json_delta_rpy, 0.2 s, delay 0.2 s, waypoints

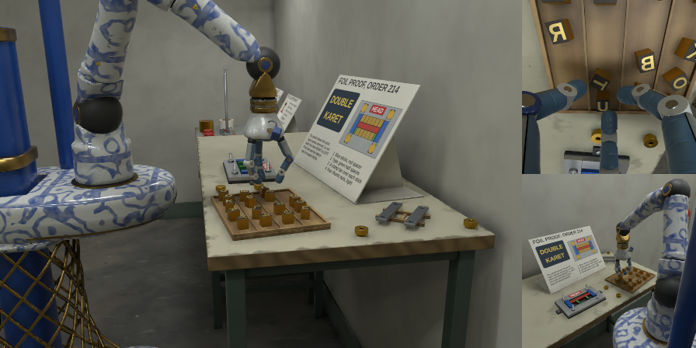R 440 -147 65, -1 1 -100, -93 36 1, 32, tips 0 -34 147, 17 9 146, -16 10 147. Base. Camera 291 -1189 359, 13 96 -26, 99 -14 -2

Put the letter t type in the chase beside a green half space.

{"arm": {"position": {"x": 0.1, "y": -0.1, "z": -8.2}, "rotation": {"roll": -0.3, "pitch": -0.2, "yaw": -0.1}, "thumb": {"thumb_x": 0.0, "thumb_y": -0.7, "thumb_z": -0.3}, "index": {"index_x": 0.6, "index_y": 0.2, "index_z": 0.2}, "middle": {"middle_x": -0.1, "middle_y": 0.1, "middle_z": 0.0}}, "base": {"forward": -0.3, "left": 0.5, "turn_left": 0.0}}
